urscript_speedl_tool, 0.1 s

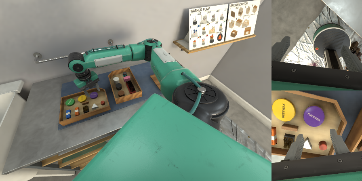R -261 474 386, 1 100 1, 71 -1 70, 56. L -514 227 -57, 0 100 0, 64 0 76, 110. Base. Head -50 50. Camera 572, -1 77 64, 100 1 0

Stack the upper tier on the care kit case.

speedl(in_tool([-0.001, -0.120, 0.009, 0.06, 0.06, 0.58]), a=5) # right
rq_move(125) # right
speedl(in_tool([0.000, 0.000, 0.000, 0.00, 0.00, 0.00]), a=5) # left
rq_move(0) # left
set_base([0.000, 0.000, 0.00])
set_head([0.00, 0.00])
